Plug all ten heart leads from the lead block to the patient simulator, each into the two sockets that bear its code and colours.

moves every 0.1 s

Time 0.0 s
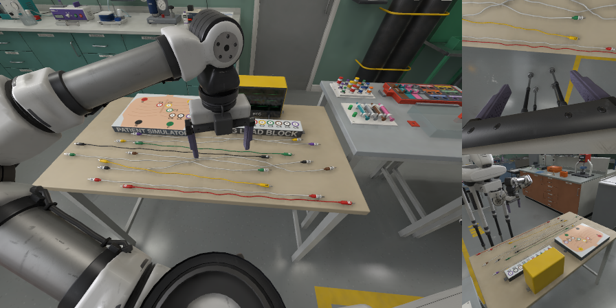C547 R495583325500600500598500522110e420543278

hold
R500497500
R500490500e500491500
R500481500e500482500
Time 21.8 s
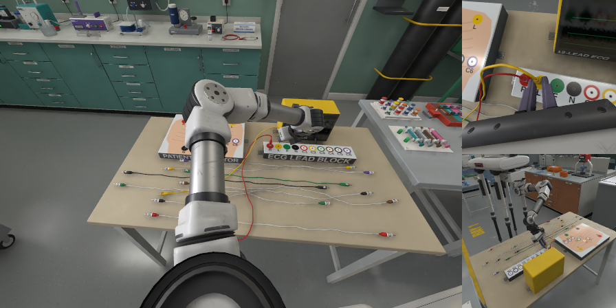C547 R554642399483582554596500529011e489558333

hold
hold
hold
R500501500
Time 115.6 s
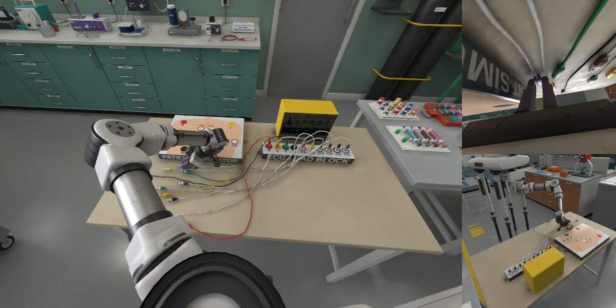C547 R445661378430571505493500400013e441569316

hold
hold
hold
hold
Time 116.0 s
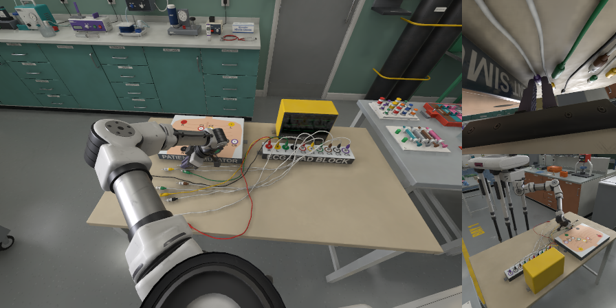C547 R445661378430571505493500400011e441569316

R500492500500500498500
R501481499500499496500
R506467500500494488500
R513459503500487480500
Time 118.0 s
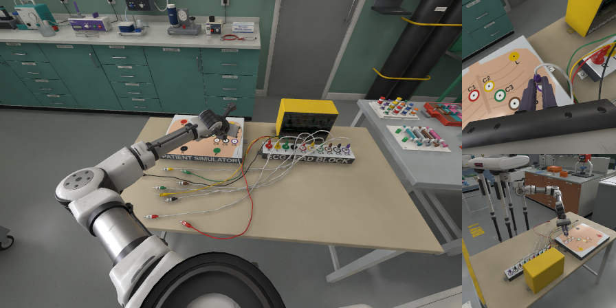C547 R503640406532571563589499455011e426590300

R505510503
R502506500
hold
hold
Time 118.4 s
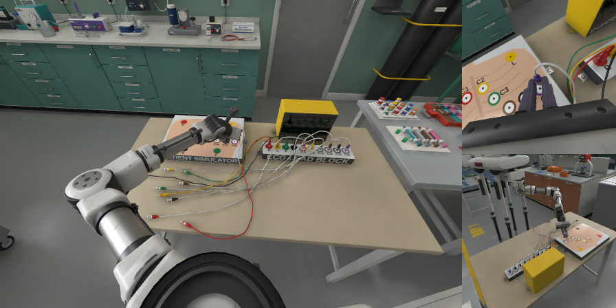C547 R505643407532571563589500455011e427592301

hold
R497506501
R495511501
R495514501
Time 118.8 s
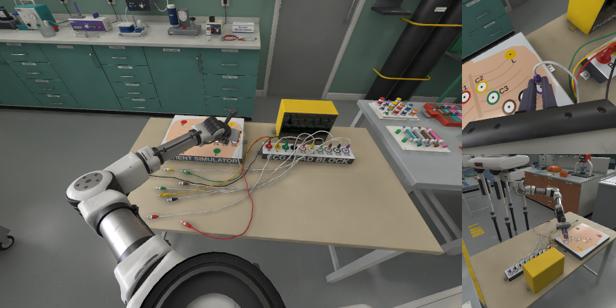C547 R503646407532571563589500455011e427593301

R498512500
R500513500
R500515500
R500518500e503508501
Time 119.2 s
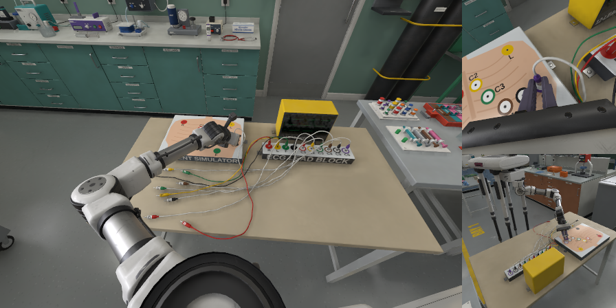C547 R503651407532570563589500455011e428596301

R499521500e503508501
R499520500
hold
R499511501
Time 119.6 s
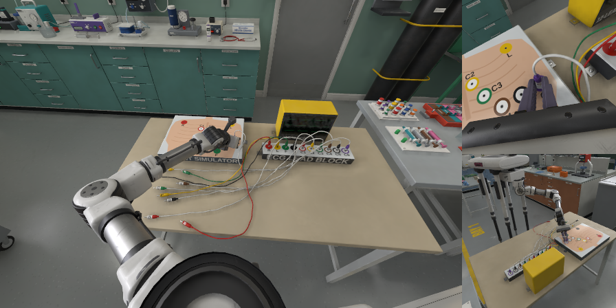C547 R503653407533568565589500455011e428599300

R499500501
R500498501
hold
hold
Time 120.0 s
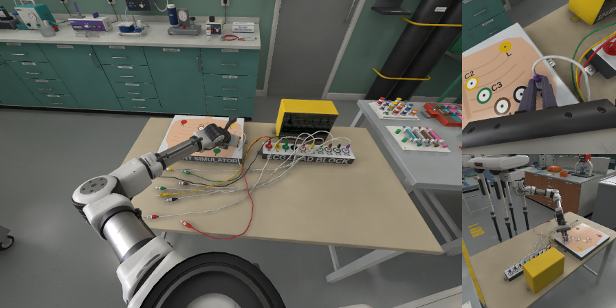C547 R503653407532571563589500455011e428597301

R500498501500499500510
R499498501500499500506
hold
hold
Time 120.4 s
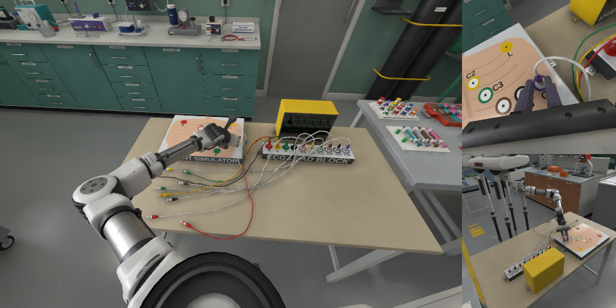C547 R503653407531571563590500456021e428597301

R499496497
R496490491
R491479481498502502500
R486468471494504504500
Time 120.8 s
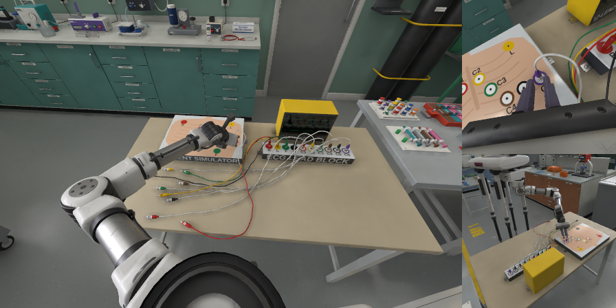C547 R501647402531572561589500455017e425594298

R481462465488508508500
R478462462481512512500
R476467462477516516500e500442500
R473475461475518518500e506450504
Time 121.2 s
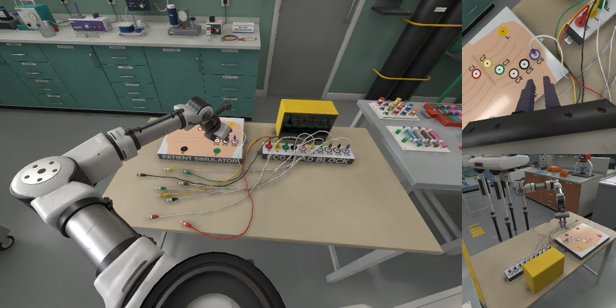C547 R491633387525590536580501440017e421574295

R471486462475518520500e510462508
R468495464476518522500e513469511
R468504466477518524500e516474514
R467510467478518525500e518477516
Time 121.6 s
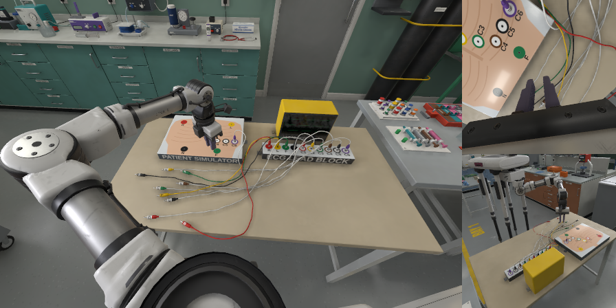C547 R478631373501600501563501423017e426561298

R468515468480518527500e520481518
R469517469482518528500e520485518
R470520470484518529500e520489518
R470522470486518530500e519492517
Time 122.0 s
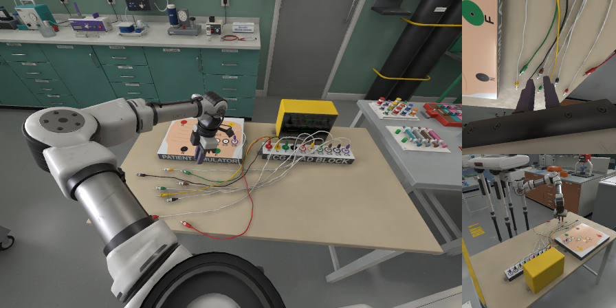C547 R466638361462591482542500409017e433555304

R470524469488518530500e519495517
R470526468490517529500
R471526470492515527500
R474527472495513523500
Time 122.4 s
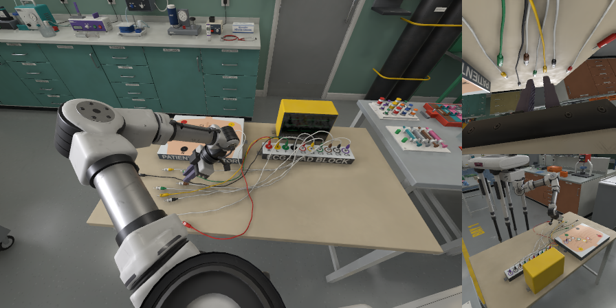C547 R454647349427566485520500402017e439555311

R479523478497510516500
R486518484499507508500
R492511491499504503500
hold
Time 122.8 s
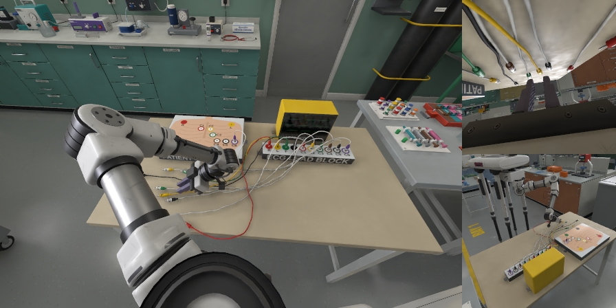C547 R449654343419557491511500401017e440559313

R499502499
R500500500
hold
R499500500
R490501499
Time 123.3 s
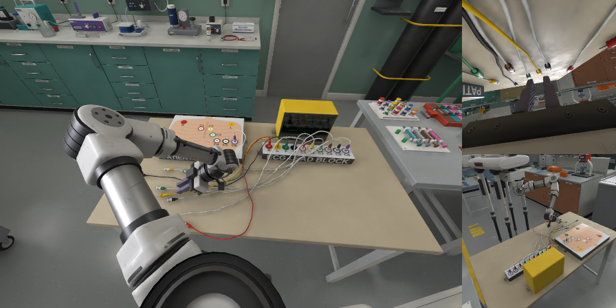C547 R448654343419558490511499401017e440559313

R479503498501499500500e493496492
R468507497501498500500e488496488
R465510497500498500500
R472514498
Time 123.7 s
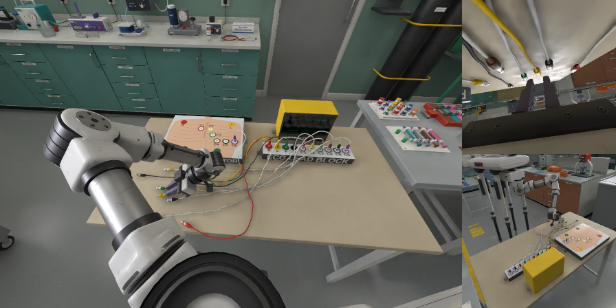C547 R436657341419557489514500401017e436558308

R483517499
R493514499
R497509499500500500483
hold
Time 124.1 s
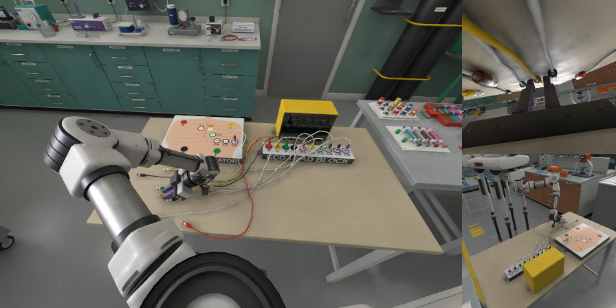C547 R433662341419557488514500401017e434562308

hold
hold
R500501501
hold
hold
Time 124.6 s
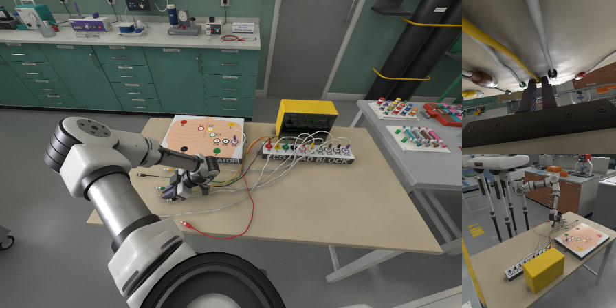C547 R433662341419557488514500401011e434562308

hold
R502492503
R504481506501500498500e495492492
R509466514502497494500e490485485
R514457522502493488500e491482484
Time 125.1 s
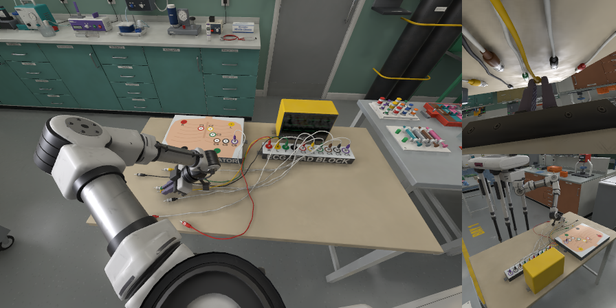C547 R435655343421560488515500401011e432558305

R521456533503491484500e497481490
R527463541504489482500e503489499
R531472546506488480500e506500507
R533478549507487479500e507506510
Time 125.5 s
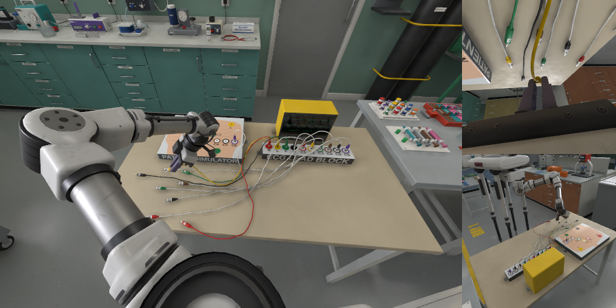C547 R445640359441578482530500405011e432554304

R533481549508487478500e507512512
R533483549509486478500e509512513
R532484548511485478500
R532484548512485479500
